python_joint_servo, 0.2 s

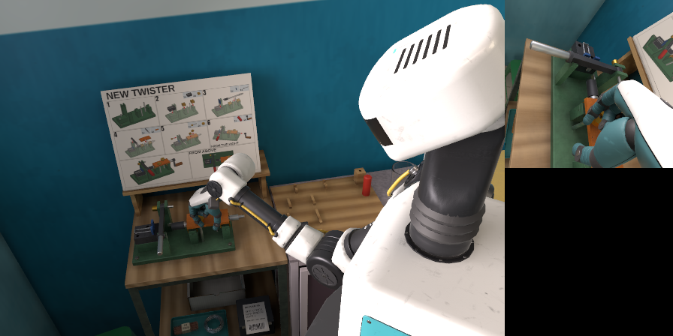R joints 28 6 87 13 -78 -11, 580 -248 108, 0 0 -100, 98 20 0, 17, tips 15 22 124, 17 64 124, 6 44 74, -10 40 66, -22 39 59. Torso joints 461. Base. Camera -39 363 911, 48 -65 -59, -83 -55 -7
arm.servo_j([0.484, 0.105, 1.510, 0.230, -1.366, -0.195])
arm.gripper.move(0.017)
arm.move_thumb(0.015, 0.022, 0.124)
arm.move_index(0.017, 0.064, 0.124)
arm.move_middle(0.006, 0.044, 0.074)
arm.move_ring(-0.010, 0.040, 0.066)
arm.move_little(-0.022, 0.039, 0.059)
torso.move(0.461)
base.move(0.000, 0.000, 0.000)

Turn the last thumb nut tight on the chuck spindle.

arm.servo_j([0.522, 0.091, 1.448, 0.218, -1.343, -0.203])
arm.gripper.move(0.021)
arm.move_index(0.015, 0.072, 0.125)
arm.move_little(-0.021, 0.039, 0.059)
